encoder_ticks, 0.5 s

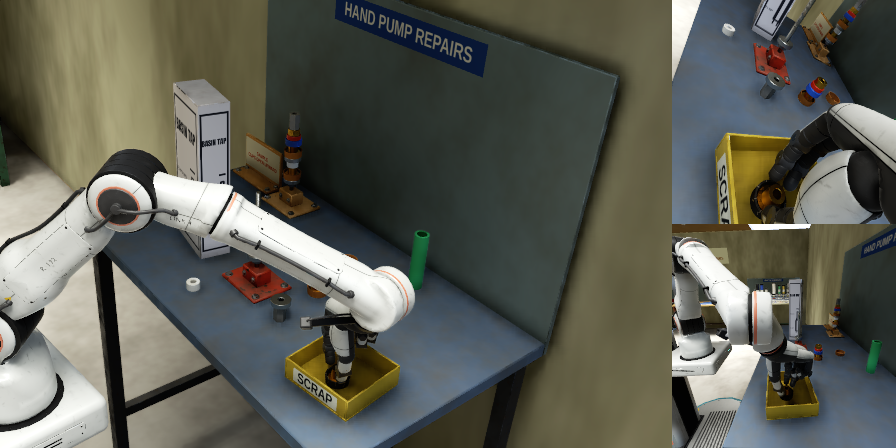R joints 50 36 80 10 95 -146, 529 -348 50, 2 3 -100, 57 82 4, 28, tips 22 41 177, 33 90 179, 9 91 178, -14 57 93, -30 55 84. Torso joints 472. Camera -286 -1073 981, 63 59 -50, 71 -70 7
2613,2456,2957,2160,3125,387,28,22,41,177,33,90,179,9,91,178,-14,57,93,-30,55,84,472

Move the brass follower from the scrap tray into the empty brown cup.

2612,2460,2963,2166,3114,386,25,22,43,177,33,90,178,9,90,178,-14,57,94,-30,55,85,472
